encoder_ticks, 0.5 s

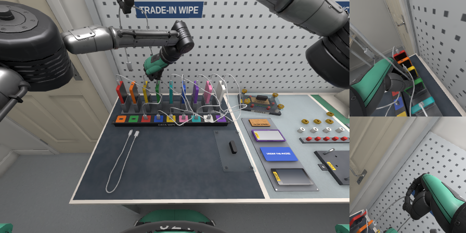R joints 106 16 -74 92 47 -60 56, 560 139 435, 49 30 -82, 70 41 58, 0, tips 18 38 107, 19 51 108, 7 45 63, -10 43 56, -22 42 51. L joints 107 6 -109 64 72 -100 146, 620 78 189, 33 -1 -94, -7 -100 -1, 0, tips 15 -40 126, 16 -52 126, 7 -45 63, -10 -43 56, -22 -42 51. Torso joints 287. Base. Head 0 43. Camera 116 0 490, 67 0 -74, 0 -100 0
3254,2231,1209,3094,2580,1367,2680,0,18,38,107,19,51,108,7,45,63,-10,43,56,-22,42,51,3271,2115,806,2773,2872,915,3712,0,15,-40,126,16,-52,126,7,-45,63,-10,-43,56,-22,-42,51,287,0,0,2048,2048,2541

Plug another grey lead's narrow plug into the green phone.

3253,2228,1209,3086,2582,1371,2676,0,18,45,103,20,46,105,7,45,63,-10,43,56,-22,42,51,3249,2112,799,2762,2864,929,3713,0,17,-60,119,20,-33,118,7,-45,63,-11,-43,55,-22,-42,51,286,0,0,2048,2048,2540
